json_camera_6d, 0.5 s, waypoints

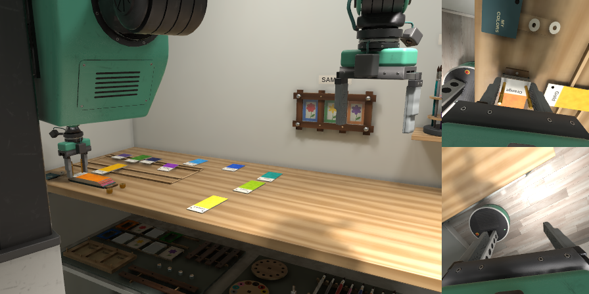R 262 -44 648, 1 98 22, 66 16 -73, 110. L -538 94 1407, 2 97 22, 51 -20 84, 57. Base. Camera 424, -1 -98 -22
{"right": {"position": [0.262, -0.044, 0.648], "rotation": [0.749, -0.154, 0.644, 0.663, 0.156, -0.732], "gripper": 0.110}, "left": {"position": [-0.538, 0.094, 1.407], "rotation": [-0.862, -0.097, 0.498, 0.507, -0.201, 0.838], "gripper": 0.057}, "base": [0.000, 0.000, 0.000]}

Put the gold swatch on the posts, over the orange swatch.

{"right": {"position": [0.262, -0.044, 0.648], "rotation": [0.749, -0.155, 0.644, 0.663, 0.157, -0.732], "gripper": 0.110}, "left": {"position": [-0.538, 0.092, 1.407], "rotation": [-0.862, -0.104, 0.496, 0.507, -0.197, 0.839], "gripper": 0.068}, "base": [0.000, 0.000, 0.000]}
